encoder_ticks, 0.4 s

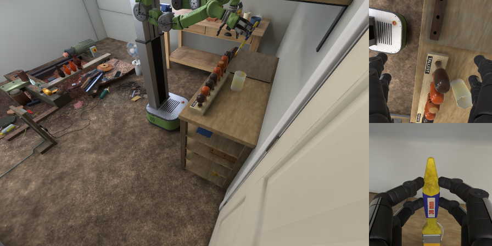R joints -10 -18 80 52 12 -52 104, 707 -86 1204, 93 15 -34, 17 -99 3, 17, tips 19 -15 146, 18 18 146, -18 18 146, -18 -16 146. L joints -8 -3 86 31 63 -152 -100, 524 133 1088, 0 0 -100, 99 16 0, 126, tips 18 74 146, 18 -74 147, -18 -74 147, -18 74 147. Torso joints 814. Base. Camera 848 -1151 1514, -31 59 -75, 88 48 1
1929,1842,2962,2640,2184,1462,3226,17,19,-15,146,18,18,146,-18,18,146,-18,-16,146,1954,2013,3028,2397,2765,324,915,126,18,74,146,18,-74,147,-18,-74,147,-18,74,147,814,0,0,2048

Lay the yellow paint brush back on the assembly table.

1929,1835,2966,2646,2184,1459,3227,2,18,13,130,18,-23,121,-18,-25,118,-17,25,119,1953,2006,3036,2398,2767,322,918,126,18,74,147,18,-74,147,-18,-74,147,-18,74,147,814,81,-9,2049
